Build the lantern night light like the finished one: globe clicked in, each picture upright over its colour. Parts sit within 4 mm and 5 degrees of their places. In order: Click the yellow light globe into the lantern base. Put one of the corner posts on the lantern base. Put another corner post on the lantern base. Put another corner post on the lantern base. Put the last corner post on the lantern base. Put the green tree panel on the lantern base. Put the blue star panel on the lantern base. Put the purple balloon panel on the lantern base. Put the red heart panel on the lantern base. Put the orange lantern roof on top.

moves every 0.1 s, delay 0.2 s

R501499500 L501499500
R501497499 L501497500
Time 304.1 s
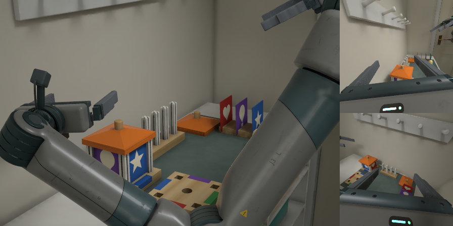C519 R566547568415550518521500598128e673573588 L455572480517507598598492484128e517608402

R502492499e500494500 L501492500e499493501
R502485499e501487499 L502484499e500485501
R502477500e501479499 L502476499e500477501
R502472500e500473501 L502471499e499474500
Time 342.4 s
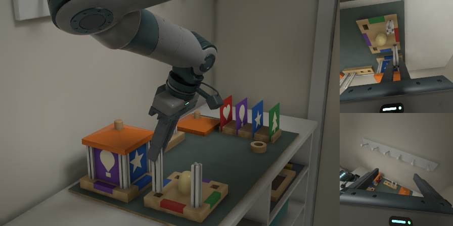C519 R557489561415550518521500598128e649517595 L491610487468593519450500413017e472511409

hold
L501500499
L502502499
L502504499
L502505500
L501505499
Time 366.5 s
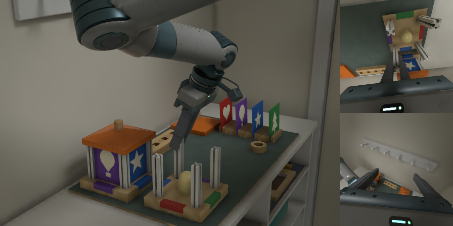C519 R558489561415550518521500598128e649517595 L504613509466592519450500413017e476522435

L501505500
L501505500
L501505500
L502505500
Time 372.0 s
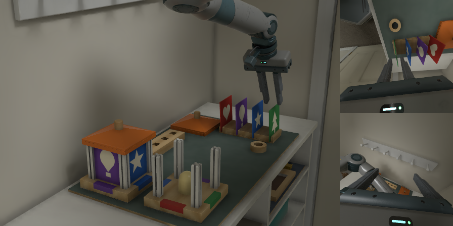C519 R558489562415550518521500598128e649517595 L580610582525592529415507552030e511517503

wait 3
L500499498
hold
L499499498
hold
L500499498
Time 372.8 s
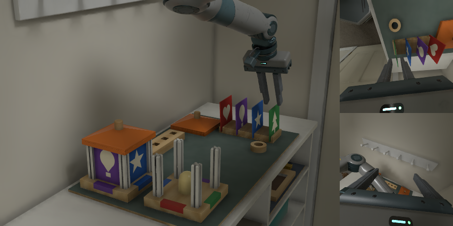C519 R558489562415550518521500598128e649517595 L580610582525592529415506552030e511517503

Le501498502
hold
L501502500
L502508501
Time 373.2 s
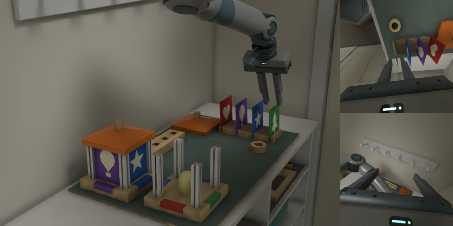C519 R558489562415550518521500598128e649517595 L580610582525592529415506552030e511517503

L503516503499500500500
L505522505
L507524506
L507521506
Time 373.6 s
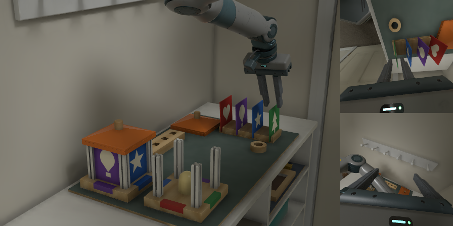C519 R558489562415550518521500598128e649517595 L581613583525592529415507552030e512518504

L504515504
L502508502
hold
hold
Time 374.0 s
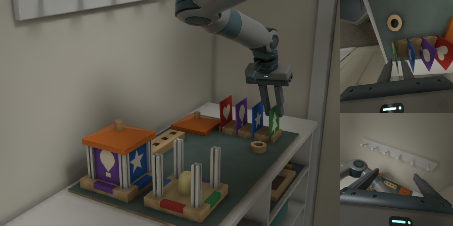C519 R558489562415550518521500598128e649517595 L583622586525593528415507552030e518525505

L500499499
L500499499500500500470
hold
hold
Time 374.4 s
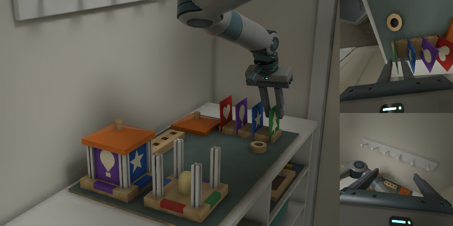C519 R558489562415550518521500598128e649517595 L583622586525593528415507552028e519525505

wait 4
L500498498
L500495498
L499490499
L499483499e496488502
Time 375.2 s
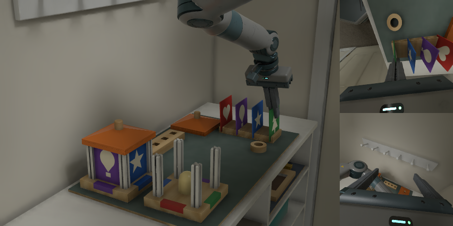C519 R558489562415550518521500598128e649517595 L583622586525593528415507552002e518525505

L498476498
L494469492
L487462481
L480459468501500500500
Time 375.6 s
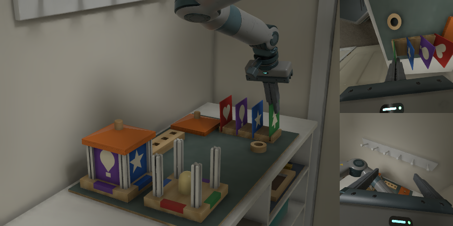C519 R558489562415550518521500598128e649517595 L583617586525593528415507552002e517521506

L473461458e457471472
L470466451500500501500
L469471448500500501500
L469475445
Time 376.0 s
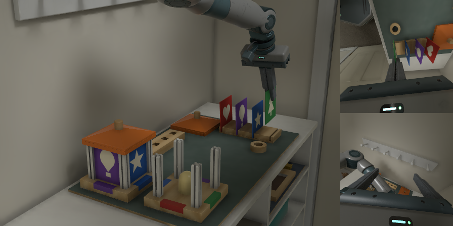C519 R558489562415550518521500598128e649517595 L576604577524592530415506552002e504512499

L468478445500500501500
L467480444e464482452
L467482444500500501500e467482450
L467483443e469484445
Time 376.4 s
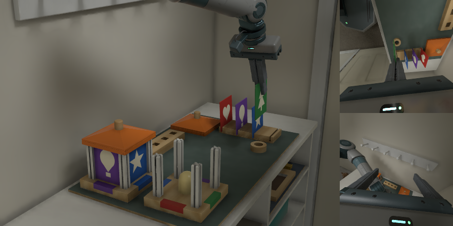C519 R558489562415550518521500598128e649517595 L563593555523592531414504552002e486503479

L467484443500499501500e472485442
L467486442e475487438
L467488443e478487435
L467489443500500501500e482487432
